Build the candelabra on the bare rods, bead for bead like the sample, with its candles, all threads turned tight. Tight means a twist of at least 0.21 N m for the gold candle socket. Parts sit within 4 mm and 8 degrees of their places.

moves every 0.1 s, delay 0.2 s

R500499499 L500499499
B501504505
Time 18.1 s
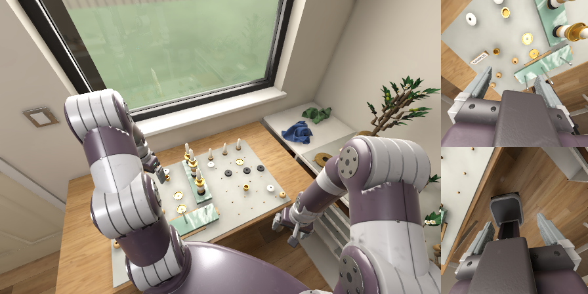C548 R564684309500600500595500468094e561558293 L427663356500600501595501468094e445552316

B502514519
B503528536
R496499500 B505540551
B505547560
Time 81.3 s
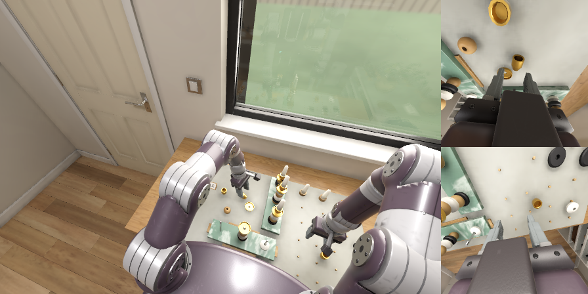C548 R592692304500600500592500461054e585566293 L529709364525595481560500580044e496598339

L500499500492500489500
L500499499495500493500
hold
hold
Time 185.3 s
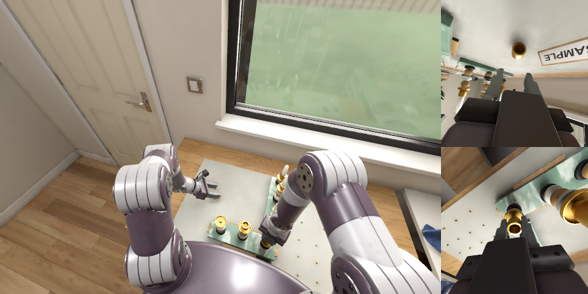C548 R547696305500600500421500561029e548569296 L496706365571567522471500596046e456602331

hold
L501500499
hold
hold
L501499499
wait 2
L500510499
L499521500499500500500
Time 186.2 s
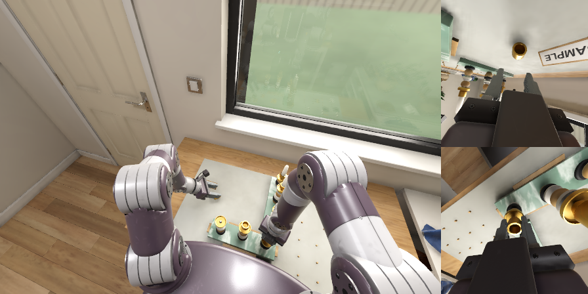C548 R547696305500600500421500561029e548569296 L496707365571567522472500596046e457603331

L499525500
L500524499
L500518499
L500512499501500501460
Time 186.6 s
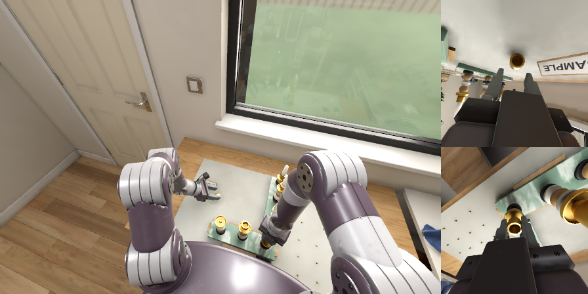C548 R547696305500600500421500561029e548569295 L496714365572567520472501596046e456610333

L500506498501500501460
L500502498500500500471
hold
L500500498
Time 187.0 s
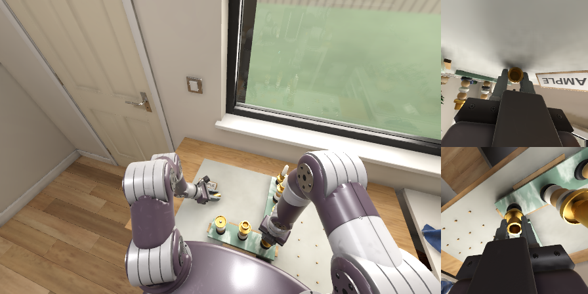C548 R547696305500600500421500561029e548569296 L496720366571567521472500596029e456615334

L500491498499500502500
L499482497498502506500
L499484496496508518500
L498492494493514530500
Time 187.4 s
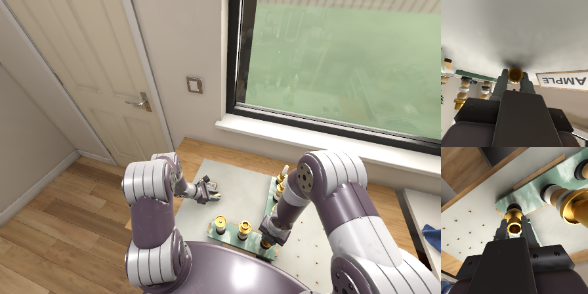C548 R547696305500600500421500561029e548569295 L496719365571568521472500596029e456614333

L497497495493516535500
L497497497495515536500
L499497499498511528500
L500498500501508518500
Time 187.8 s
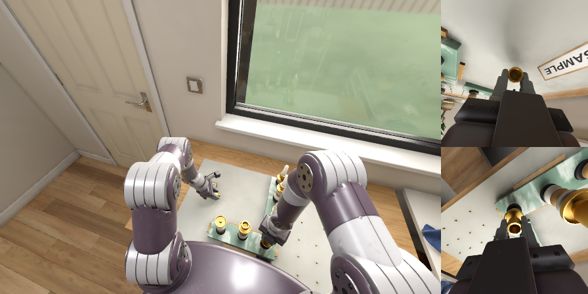C548 R546696305500600500421500561029e547569296 L495715363542590505488501599029e468598336

L500499499501506514500
L500498498500505513500
L501499498500505512500
L501499498501506513500
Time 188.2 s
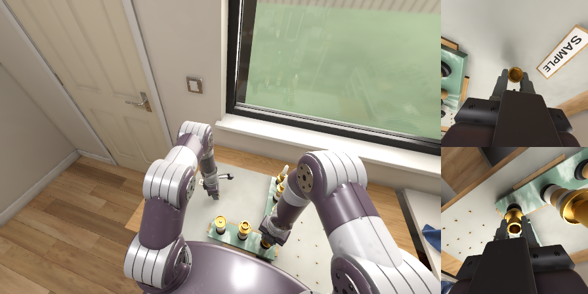C548 R546696305500600500421500561029e547569296 L494714363511599500501500600029e482591343

L500499499502508517500
L499498501503509521500
L499497502504509522500
L499497502505511526500
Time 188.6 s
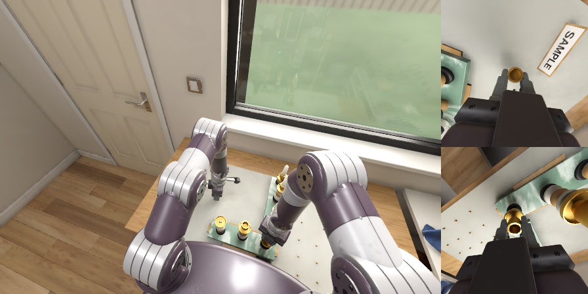C548 R546696305500600500421500561029e547569295 L494715362490599500511501599029e493591343

L500496503508513532500
L501494504509512530500
L500495502508510522500
Re500501502 L499497501505506513500e511517487
